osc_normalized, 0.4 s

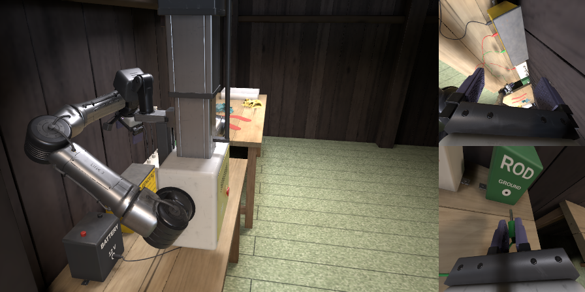R 225 -885 82, 87 -27 -40, 1 -82 57, 14. L 304 -151 489, 24 -35 -91, 80 -46 39, 94. Base. Camera -209 871 887, 14 -91 -39, -99 -16 0

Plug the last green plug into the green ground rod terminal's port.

[0.219, -0.006, -0.097, 0.000, 0.000, -0.006, 1.00, 0.000, 0.000, 0.000, 0.000, 0.000, 0.000, -1.00, 0.000, 0.000, 0.000]
